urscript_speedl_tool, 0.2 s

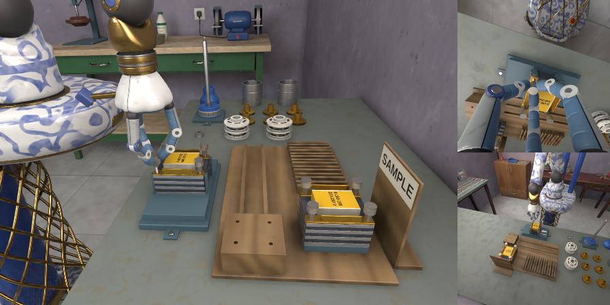R -145 250 477, 0 100 1, 31 0 95, 12, tips 0 -15 146, 11 7 145, -12 7 145. Base. Camera 355, -2 47 88, 100 3 0

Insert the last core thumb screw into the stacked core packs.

speedl(in_tool([0.001, -0.002, 0.025, 0.00, 0.00, -2.22]), a=5)
rq_move(255)
set_thumb([0.000, 0.000, 0.000])
set_index([0.000, 0.000, 0.000])
set_middle([0.000, 0.000, 0.000])
set_base([0.000, 0.000, 0.00])
